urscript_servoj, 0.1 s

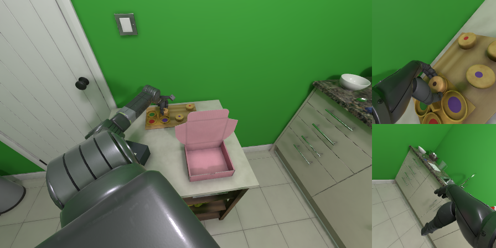R joints -6 27 19 138 30 -78 8, 390 -328 203, 34 0 -94, 94 0 34, 96, tips 15 -12 123, 21 106 124, 4 106 125, -13 107 122, -28 104 102. L joints 3 53 13 67 40 -54 18, 396 688 36, 0 0 -100, -77 -64 1, 42, tips 16 -16 124, 23 -74 126, 7 -73 125, -10 -41 61, -22 -40 55. Torso joints 379. Base. Head 49 46. Camera 43 63 652, 45 52 -72, 76 -65 0
servoj([-0.0983, 0.4661, 0.3364, 2.4108, 0.5241, -1.3593, 0.1387]) # right
rq_move(0) # right
set_thumb([0.015, -0.012, 0.123]) # right
set_index([0.021, 0.106, 0.124]) # right
set_middle([0.004, 0.106, 0.125]) # right
set_ring([-0.013, 0.107, 0.122]) # right
set_little([-0.028, 0.104, 0.102]) # right
servoj([0.0607, 0.9312, 0.2219, 1.1757, 0.6917, -0.9400, 0.3091]) # left
rq_move(143) # left
set_thumb([0.016, -0.016, 0.124]) # left
set_index([0.023, -0.074, 0.126]) # left
set_middle([0.007, -0.073, 0.125]) # left
set_ring([-0.010, -0.041, 0.061]) # left
set_little([-0.022, -0.040, 0.055]) # left
set_torso([0.379])
set_base([0.000, 0.000, 0.0000])
set_head([0.8620, 0.8084])

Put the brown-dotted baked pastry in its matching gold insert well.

servoj([0.0599, 0.9324, 0.2228, 1.1787, 0.6913, -0.9416, 0.3112]) # left
rq_move(149) # left
set_thumb([0.016, -0.017, 0.124]) # left
set_base([0.000, 0.000, -0.0004])
